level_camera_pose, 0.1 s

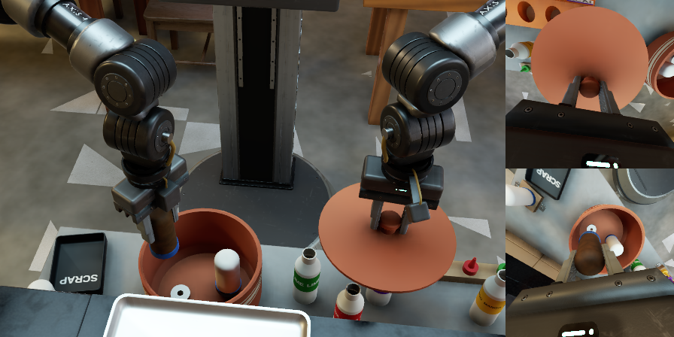R -151 741 561, 1 100 -1, 62 0 78, 43. L 210 724 550, 0 100 0, -98 0 22, 33. Base. Camera 963, 0 74 68, 100 0 0
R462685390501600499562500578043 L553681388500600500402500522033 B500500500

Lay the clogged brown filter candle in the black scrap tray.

R454685391504600496573500569034 L552680388500600500402500522000
